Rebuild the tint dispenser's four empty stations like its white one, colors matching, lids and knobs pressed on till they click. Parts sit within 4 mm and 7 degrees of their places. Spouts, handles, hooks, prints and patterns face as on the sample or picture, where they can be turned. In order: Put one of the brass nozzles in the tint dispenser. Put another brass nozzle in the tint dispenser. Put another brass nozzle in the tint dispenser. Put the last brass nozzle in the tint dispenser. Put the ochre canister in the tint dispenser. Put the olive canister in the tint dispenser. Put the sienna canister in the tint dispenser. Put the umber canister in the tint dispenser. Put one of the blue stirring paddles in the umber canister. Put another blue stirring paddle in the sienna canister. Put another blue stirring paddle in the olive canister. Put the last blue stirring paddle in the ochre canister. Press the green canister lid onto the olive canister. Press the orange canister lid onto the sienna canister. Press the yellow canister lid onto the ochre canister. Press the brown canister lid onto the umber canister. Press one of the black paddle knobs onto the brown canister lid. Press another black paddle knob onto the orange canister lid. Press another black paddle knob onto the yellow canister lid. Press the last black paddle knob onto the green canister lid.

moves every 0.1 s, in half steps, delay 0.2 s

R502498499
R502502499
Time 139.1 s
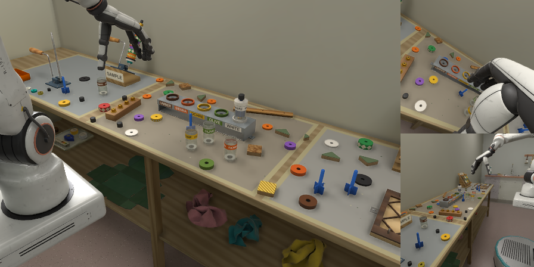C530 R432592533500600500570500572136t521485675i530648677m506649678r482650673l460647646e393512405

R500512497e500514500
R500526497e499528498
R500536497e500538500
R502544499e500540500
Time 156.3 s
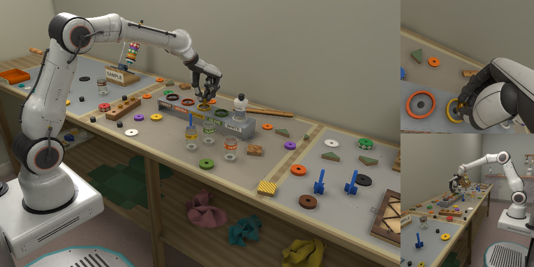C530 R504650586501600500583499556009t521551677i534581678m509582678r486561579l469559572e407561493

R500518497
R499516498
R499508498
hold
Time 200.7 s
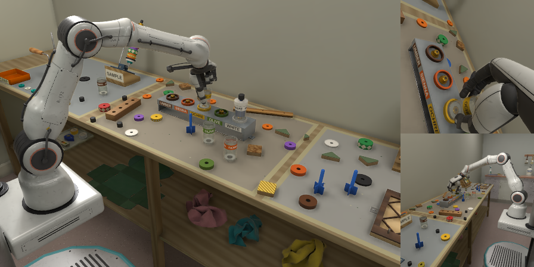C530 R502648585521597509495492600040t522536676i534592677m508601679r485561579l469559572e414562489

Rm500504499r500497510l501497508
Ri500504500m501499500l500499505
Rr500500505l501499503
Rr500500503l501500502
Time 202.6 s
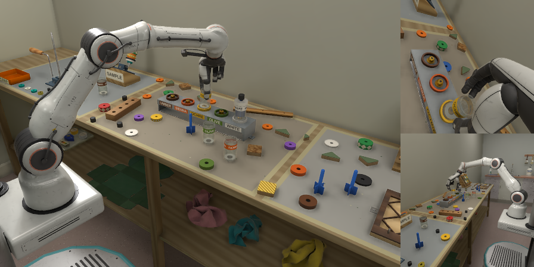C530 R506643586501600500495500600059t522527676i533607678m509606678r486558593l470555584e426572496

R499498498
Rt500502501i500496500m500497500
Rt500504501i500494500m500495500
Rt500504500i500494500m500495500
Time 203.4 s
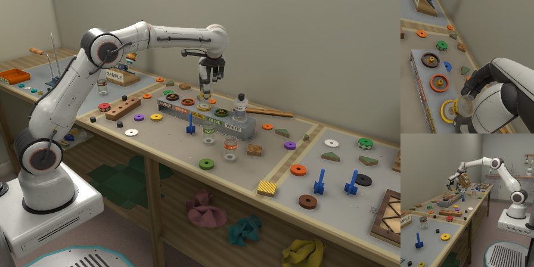C530 R505643586501600500495500600047t522532677i533599678m509600678r486558593l470555584e426572496

Rt500501500i500498500m499500500
Rt501509498i500496499m499497499r500500499l500501499
Rt502517496i499493498m499494498r500500496l501501497
Rt502522495i499489497m500491497l501501496
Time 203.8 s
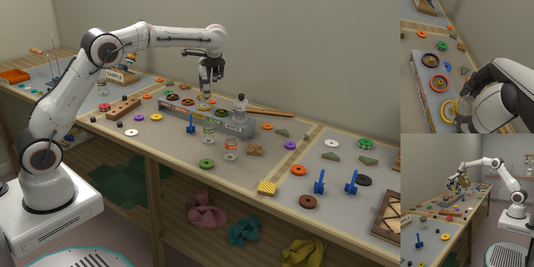C530 R505642586501600500495500600042t521533677i534595679m509597678r486558593l470555584e426572496

Rr500500496l501501496
Rt502521495i499487497m500490497r500500496l501501496
Ri498488497r500501496
Rr500501496l500501497
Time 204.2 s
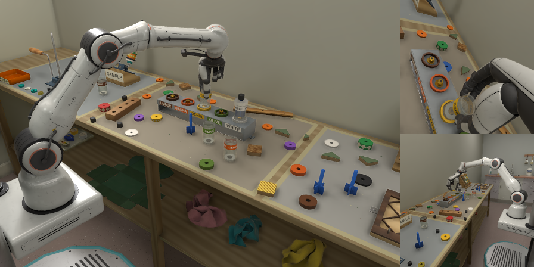C530 R505643586501600500495500600039t521536677i534595678m509596678r486557589l470557580e426572496

Rt502525493i498486496m500488496r500501496l500500497
R496498498500500497500t503534489i497482494m499484494r500501496l500501497
R493500498502500496500t504535489i497481494r500501496l500501497
R493500498501500494500t504536489m499483494
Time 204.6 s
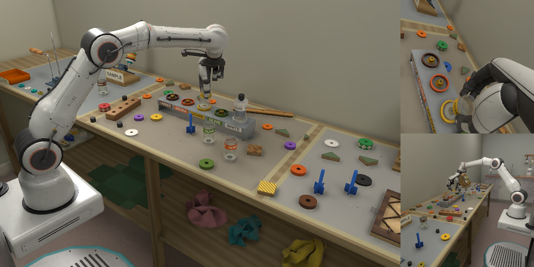C530 R505643586501600500495500600038t521536677i534594678m509596678r486558584l470558576e426572496

R493502498501500494500r499502498l500501498
R493502498501500494500
R493504498501500494500
R493508498
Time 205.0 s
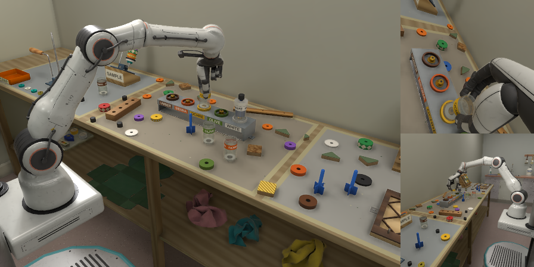C530 R504643586505600501495499600038t520536676i534594678m508596678r486559581l469559573e423570495

R493512498500500497500
R496520498
R496528498
R497534497
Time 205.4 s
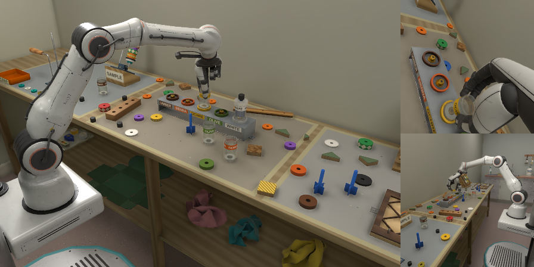C530 R504643586508600502495498600038t519536676i533594678m508596678r486560580l469559572e421568493

R497540497
hold
R499532498
hold
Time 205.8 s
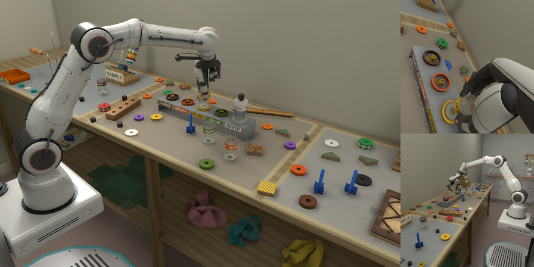C530 R503645586509600502495498600037t520536676i534593678m508595677r486560580l469559572e421567493

hold
R499516498498514501500
R499510498498526501500
R497506500498528501500
R497504500500526500500
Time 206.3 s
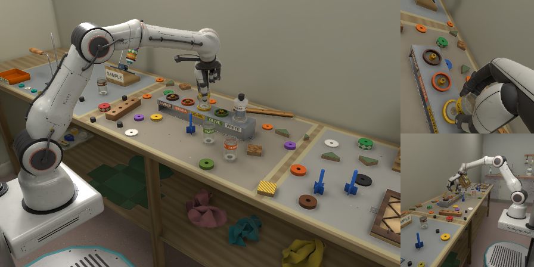C530 R503646586508600502499498600037t520536676i534593678m508595677r486560580l469559572e420567493

R499504498500516500500
hold
R499504498
hold
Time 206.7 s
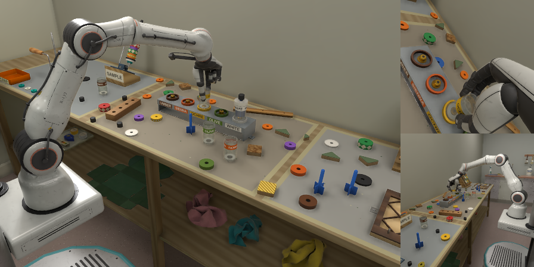C530 R503646586508600500517498599037t520536676i534593678m508596677r486560580l469559572e416565492

Rt503527493i498487497m500487496r500501499
Rt501509498i499496499m500496499r500500499
Rt500499500i500501500m500501500r500499500
Rt500499500i500501500m500501500r500500501
Rt500499500i500502500m500502500
Rt500498500i500502500m500502500
Rt500495500i500507500m500506500r500499502l500499502
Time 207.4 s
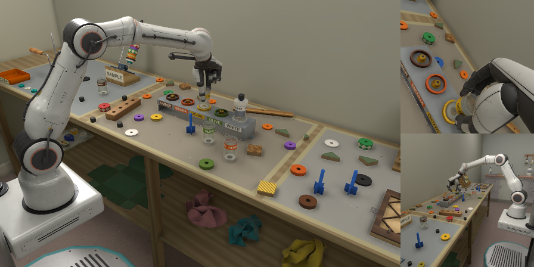C530 R503646586508600500517499599040t520534677i534594678m508597678r486560580l469559572e416564492

R499498498t501494500i500508500m501508500
Rt501496500m501505500r500497509l501497507
Rt501499500m501501500r500498508l501498504
Rr500499506l501497505
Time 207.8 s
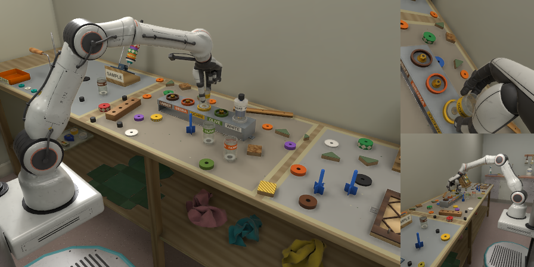C530 R503646586508600500517499599051t520530677i534601678m508603678r486559582l469558574e416565492

Rr500500503l501498504
Rr500500503
Rr500500503
Rr500500502l500501502
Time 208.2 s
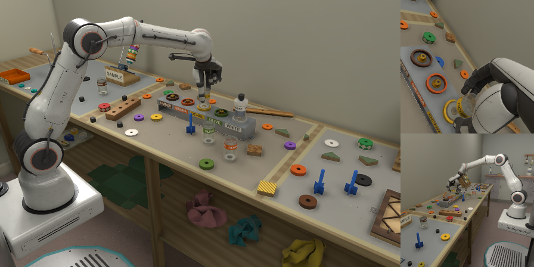C530 R503646586508600500517499599054t521528677i534604678m509604678r486557590l470555580e416565492

R499496498
R500482497500500503500r500500501l500501502
R502466496499500506500
R503460495501500507500
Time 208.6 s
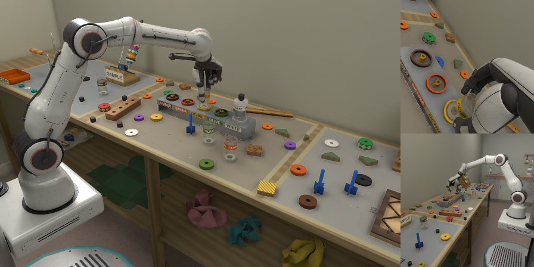C530 R503646586508600500517499599054t521528677i534604678m509604678r486557593l470555583e416565492

R502460496501500507500
R502462496502500506500
R502468496501500504500
R500480497
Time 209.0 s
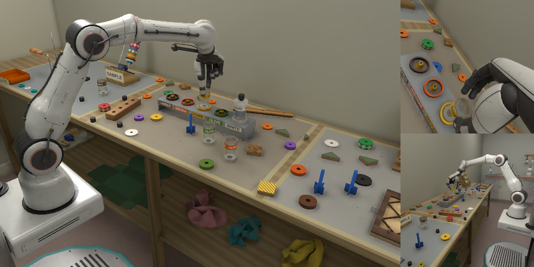C530 R503637586503600500517499599054t521528677i534604678m509604678r486557594l470555584e418565492

R499492498500500503500
hold
hold
Rt500503500i500497500m500498500
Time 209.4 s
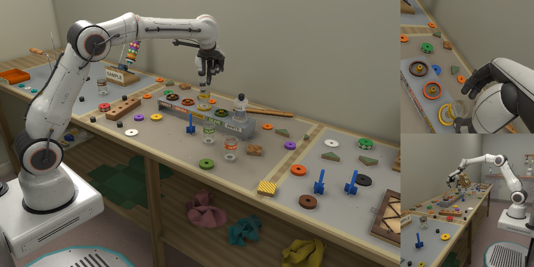C530 R504634585500600500517499599054t521528677i534604678m509604678r486557594l470555584e419566492

Rt500509500i500492500m500492500
Rt500512500i500488500m500488500
Rt500504500i500499500m500498500
Rt501515497i499493499m500494498r500500497l501500498
Rt500502500i500497500m500497500r499500500l501500500
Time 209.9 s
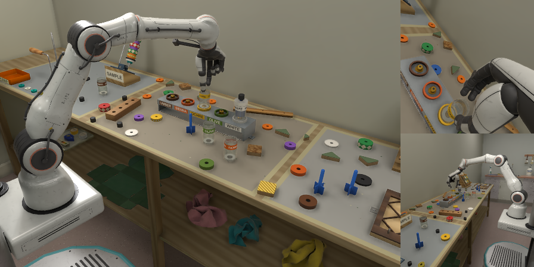C530 R504634585500600500517500599039t521536677i534596678m509597678r486557594l470555584e419566492

Rt501507498i499494499m500495499r500500499l500500499
Rt502516495i499490497m500490497r500501497l500501497
Rt500499500i500499500m500499500r500500501l500500501
Rt500505499i500497500m500497500r500500499l501500499
